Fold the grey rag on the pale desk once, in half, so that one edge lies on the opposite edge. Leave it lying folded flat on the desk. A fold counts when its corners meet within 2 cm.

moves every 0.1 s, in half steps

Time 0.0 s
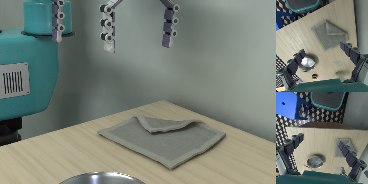C519 R443536410500600500586500551116e370423466 L498536407500600500586500552116e448431490

R499498501 L499496501500500500487
L503506503500498500500
L509522502500494500461
R499496501 L521548503500488500500
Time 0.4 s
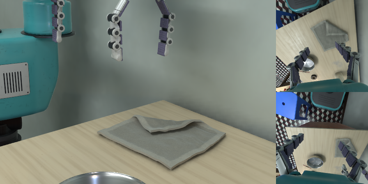C519 R443536410500600500586500551116e370423466 L499539408500600500585500553081e449431489

L533572503500482500460
L541590505500478500472
L544598505500474500460
L543596507500474500472
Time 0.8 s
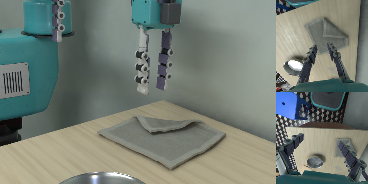C519 R443536410500600500586500551116e370423466 L506554408500600500577500564026e455437483

L540590504499474499474
L536582506499478499500
L531574504500486500497
L526564505500492500500
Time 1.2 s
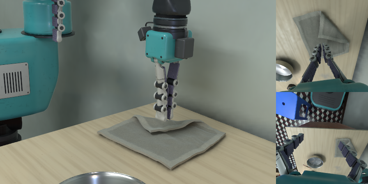C519 R443536410500600500586500551116e370423466 L512569409500600500569501572007e462446477

L521552503
L513534504
L504516501
hold
